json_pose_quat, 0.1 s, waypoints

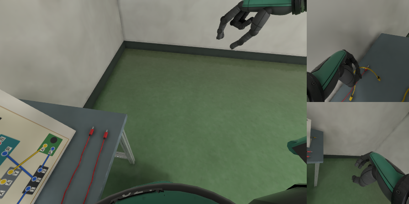R 432 -310 1193, 13 29 -95, 82 50 27, 31, tips 15 24 124, 24 70 126, 6 70 125, -10 40 66, -21 39 59. L 425 679 972, 0 1 -100, -68 -73 -1, 0, tips 17 -39 107, 19 -53 108, 7 -44 63, -10 -41 57, -22 -41 52. Base. Head -11 49. Camera 97 -15 1379, 61 -13 -78, -20 -98 1
{"right": {"position": [0.432, -0.310, 1.193], "rotation": [0.014, -0.473, -0.866, -0.163], "gripper": 0.031, "thumb": [0.015, 0.024, 0.124], "index": [0.024, 0.070, 0.126], "middle": [0.006, 0.070, 0.125], "ring": [-0.010, 0.040, 0.066], "little": [-0.021, 0.039, 0.059]}, "left": {"position": [0.425, 0.679, 0.972], "rotation": [0.004, -0.931, 0.366, 0.001], "gripper": 0.000, "thumb": [0.017, -0.039, 0.107], "index": [0.019, -0.053, 0.108], "middle": [0.007, -0.044, 0.063], "ring": [-0.010, -0.041, 0.057], "little": [-0.022, -0.041, 0.052]}, "base": [0.000, 0.000, 0.000], "head": [-0.199, 0.852]}

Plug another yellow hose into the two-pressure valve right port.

{"right": {"position": [0.433, -0.310, 1.193], "rotation": [0.017, -0.467, -0.869, -0.165], "index": [0.024, 0.071, 0.126], "little": [-0.022, 0.039, 0.059]}, "left": {"position": [0.424, 0.676, 1.000], "rotation": [0.001, -0.932, 0.361, 0.003], "thumb": [0.018, -0.046, 0.103], "index": [0.020, -0.047, 0.104], "little": [-0.021, -0.042, 0.051]}}
